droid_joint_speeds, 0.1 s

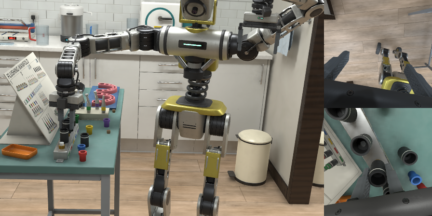R joints 80 55 -87 75 -94 84 -163, 510 -370 74, 0 0 -100, -7 100 0, 29. L joints -13 130 43 106 135 -99 40, 338 272 389, 0 0 -100, 0 -100 0, 110. Torso joints 473. Base. Camera 1832 334 626, -92 -24 -30, -27 96 5

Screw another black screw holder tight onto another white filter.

[-0.03, -0.01, -0.01, -0.01, -0.01, -0.03, 0.00, 0.83, 0.00, 0.00, 0.00, 0.00, 0.00, 0.00, 0.00, 0.00, 0.000, 0.000, 0.000, 0.00]
